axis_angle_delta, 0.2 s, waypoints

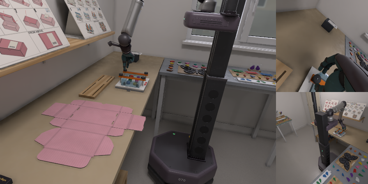R 507 4 880, 0 0 -100, 0 -100 0, 34, tips 15 22 124, 24 72 125, 7 71 125, -10 40 66, -21 39 60. Base. Camera 188 1274 1294, 15 -90 -42, -98 -20 7

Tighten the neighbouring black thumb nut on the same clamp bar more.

position: 0.0 0.0 0.0; rotation: 0.00 0.00 1.00 13.2; thumb: 0.0 -0.1 0.0; index: 0.0 0.0 0.0; middle: 0.0 0.0 0.0; ring: 0.0 0.0 -0.1; little: 0.0 0.0 0.0
base: 0.0 0.0 0.0
